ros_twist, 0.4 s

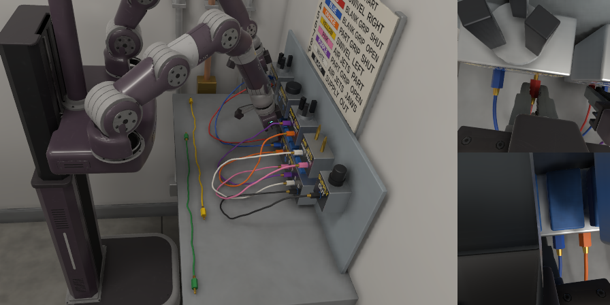R 546 63 62, 37 3 -93, 7 -100 -1, 14. L 536 221 177, 45 -1 -89, -4 -100 -1, 13. Base. Camera 175 -955 888, 16 74 -65, 99 -13 9

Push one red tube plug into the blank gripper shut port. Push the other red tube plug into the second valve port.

right_twist: {linear: {x: -0.001, y: 0.000, z: 0.001}, angular: {x: 0.00, y: 0.00, z: 0.00}}
right_gripper: {position: 0.000}
left_twist: {linear: {x: 0.012, y: 0.001, z: 0.001}, angular: {x: 0.00, y: 0.00, z: 0.00}}
left_gripper: {position: 0.000}
cmd_vel: {linear: {x: 0.000, y: 0.000}, angular: {z: 0.000}}
